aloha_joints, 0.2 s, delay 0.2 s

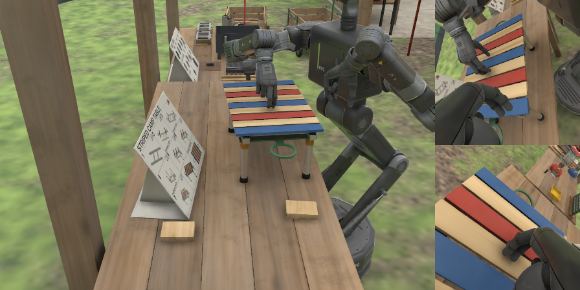R joints 82 18 -63 109 78 -86 17, 385 48 1039, -4 -10 -99, 36 93 -10, 59, tips 16 10 124, 24 84 126, 6 84 126, -10 40 65, -21 39 59. L joints 73 74 -28 106 124 -110 -39, 315 351 1147, 0 10 -100, -9 99 10, 58, tips 15 -10 124, 24 -83 125, 6 -84 125, -10 -40 66, -22 -39 60. Torso joints 283. Base. Camera 1196 1307 1717, -37 -78 -51, -90 43 -1
[1.279, 1.288, -0.488, 1.852, 2.158, -1.928, -0.673, 0.61, 0.015, -0.010, 0.124, 0.024, -0.083, 0.125, 0.006, -0.084, 0.125, -0.010, -0.040, 0.066, -0.022, -0.039, 0.060, 1.438, 0.320, -1.096, 1.900, 1.367, -1.499, 0.294, 0.61, 0.016, 0.010, 0.124, 0.024, 0.084, 0.126, 0.006, 0.084, 0.126, -0.010, 0.040, 0.065, -0.021, 0.039, 0.059, 0.283, 0.000, 0.000, 0.000]

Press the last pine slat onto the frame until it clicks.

[1.279, 1.286, -0.489, 1.850, 2.157, -1.929, -0.674, 0.61, 0.015, -0.010, 0.124, 0.024, -0.084, 0.125, 0.006, -0.084, 0.125, -0.010, -0.040, 0.066, -0.021, -0.039, 0.060, 1.406, 0.329, -1.114, 1.908, 1.342, -1.478, 0.278, 0.61, 0.016, 0.010, 0.124, 0.024, 0.084, 0.126, 0.006, 0.084, 0.126, -0.010, 0.040, 0.066, -0.021, 0.039, 0.060, 0.283, 0.000, 0.000, 0.000]
